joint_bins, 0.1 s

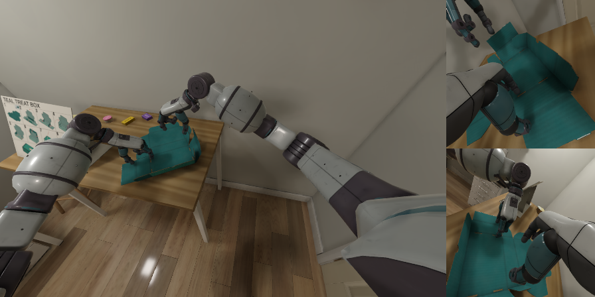R joints 78 32 -43 96 70 -70 -17, 790 -47 155, 9 12 -99, 49 86 15, 46, tips 21 12 153, 21 104 154, 8 54 93. L joints 76 29 -41 73 82 -85 -66, 801 146 21, 2 -1 -100, 4 100 -1, 45, tips 20 -14 152, 21 -103 154, 8 -54 93. Torso joints 449. Base. Head -24 46. Camera 201 -34 587, 64 -28 -72, -40 -91 0

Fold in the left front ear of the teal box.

129 128 125 134 112 122 156 99 128 128 128 128 128 128 128 128 128 128 128 128 128 128 128 128 117 128 128 128 128 128 128 128 128 128 128 128 128 128 128 128
